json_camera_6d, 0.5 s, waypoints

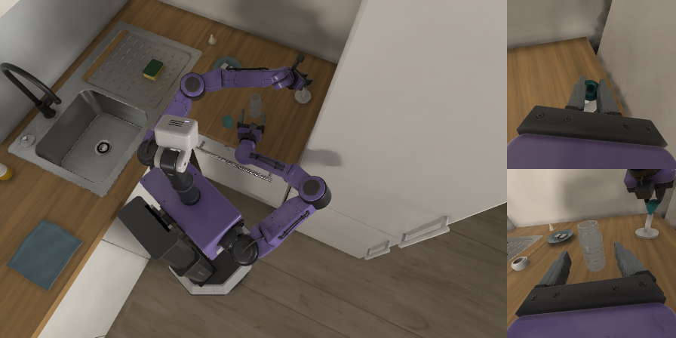R -1 -231 1315, 15 -84 52, 99 14 -4, 81. L 235 -396 1354, 63 -20 75, 59 74 -30, 24. Base. Camera 2112, 2 -39 -92
{"right": {"position": [-0.001, -0.231, 1.315], "rotation": [0.037, -0.517, -0.855, 0.989, 0.144, -0.044], "gripper": 0.081}, "left": {"position": [0.235, -0.396, 1.354], "rotation": [0.498, -0.637, -0.589, 0.594, 0.745, -0.304], "gripper": 0.024}, "base": [0.000, 0.000, 0.000]}

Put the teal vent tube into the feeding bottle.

{"right": {"position": [0.000, -0.237, 1.322], "rotation": [0.038, -0.517, -0.855, 0.989, 0.144, -0.044], "gripper": 0.081}, "left": {"position": [0.236, -0.402, 1.341], "rotation": [0.497, -0.638, -0.589, 0.594, 0.744, -0.305], "gripper": 0.021}, "base": [0.000, 0.000, 0.000]}
